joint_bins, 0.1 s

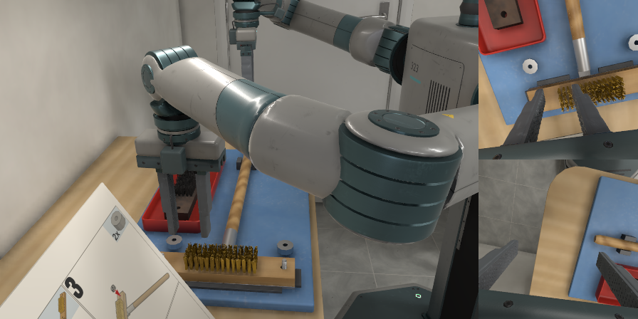R joints 106 66 -81 125 -70 105 -106, 444 -346 169, 0 0 -100, 20 98 0, 128. L joints 98 34 -89 96 -83 95 -48, 629 174 97, 0 0 -100, -94 33 0, 44. Torso joints 554. Camera 613 765 505, -11 -89 -44, -99 14 -4

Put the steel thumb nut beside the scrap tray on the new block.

128 128 128 128 128 128 128 255 128 126 127 125 129 127 167 88 128
